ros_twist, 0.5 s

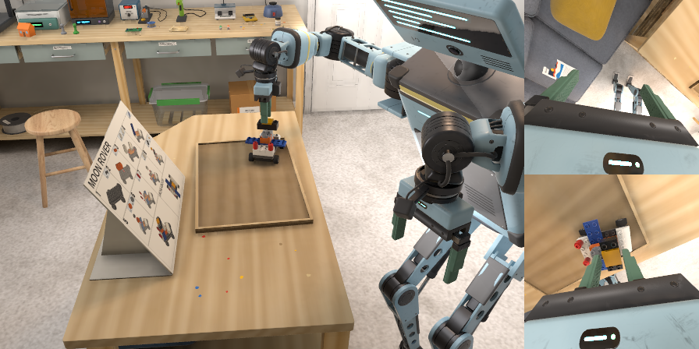R 355 -528 958, 0 0 -100, -66 -75 0, 38. L 497 283 1080, 0 0 -100, 0 -100 0, 110. Camera 1013 702 1628, -39 -75 -54, -88 47 -2

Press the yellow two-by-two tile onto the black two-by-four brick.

right_twist: {linear: {x: -0.082, y: 0.078, z: 0.141}, angular: {x: 0.01, y: 0.00, z: 0.01}}
right_gripper: {position: 0.079}
left_twist: {linear: {x: 0.000, y: 0.000, z: 0.000}, angular: {x: 0.00, y: 0.00, z: 0.00}}
left_gripper: {position: 0.110}
